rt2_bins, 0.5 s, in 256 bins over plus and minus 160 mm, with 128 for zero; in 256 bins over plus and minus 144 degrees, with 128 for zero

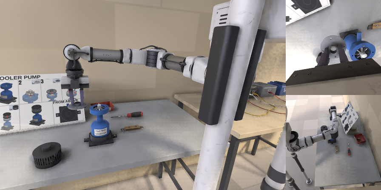R 636 435 179, 1 1 -100, -5 -100 -1, 29. Base. Camera -93 407 441, 88 -36 -31, -36 -93 4

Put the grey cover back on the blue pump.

0 125 62 155 128 128 128 255 128 128 128
